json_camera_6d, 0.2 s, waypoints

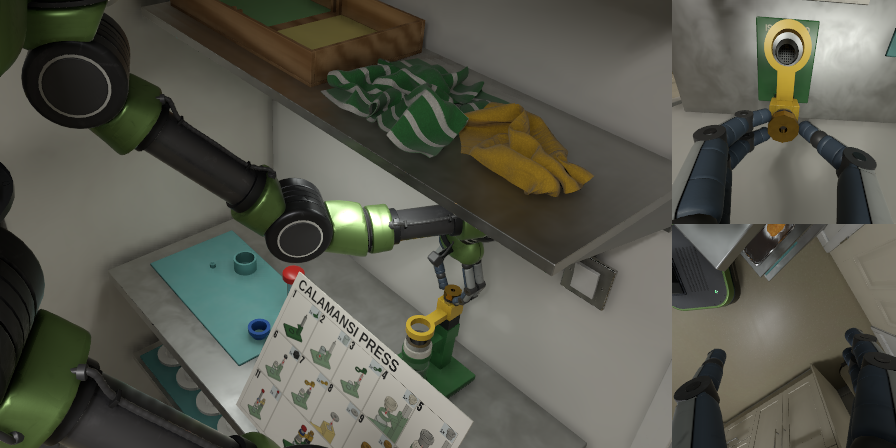R 206 557 901, -4 80 59, 100 -1 8, 126, tips 0 -75 146, 12 74 147, -12 74 147. L 222 124 1313, -3 80 59, -61 -49 62, 29, tips 0 24 146, 12 -22 146, -12 -21 147. Base. Camera 1088, 4 -80 -59
{"right": {"position": [0.206, 0.557, 0.901], "rotation": [-0.070, -0.594, 0.801, 0.997, -0.009, 0.081], "gripper": 0.126, "thumb": [0.000, -0.075, 0.146], "index": [0.012, 0.074, 0.147], "middle": [-0.012, 0.074, 0.147]}, "left": {"position": [0.222, 0.124, 1.313], "rotation": [-0.792, 0.341, -0.507, -0.610, -0.488, 0.624], "gripper": 0.029, "thumb": [0.000, 0.024, 0.146], "index": [0.012, -0.022, 0.146], "middle": [-0.012, -0.021, 0.147]}, "base": [0.000, 0.000, 0.000]}

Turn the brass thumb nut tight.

{"right": {"position": [0.205, 0.557, 0.901], "rotation": [-0.070, -0.593, 0.802, 0.997, -0.009, 0.081], "gripper": 0.126, "thumb": [0.000, -0.075, 0.146], "index": [0.012, 0.074, 0.147], "middle": [-0.012, 0.074, 0.147]}, "left": {"position": [0.222, 0.124, 1.313], "rotation": [-0.856, 0.282, -0.434, -0.516, -0.523, 0.678], "gripper": 0.013, "thumb": [0.000, 0.023, 0.146], "index": [0.012, -0.021, 0.146], "middle": [-0.012, -0.020, 0.147]}, "base": [0.000, 0.000, 0.000]}
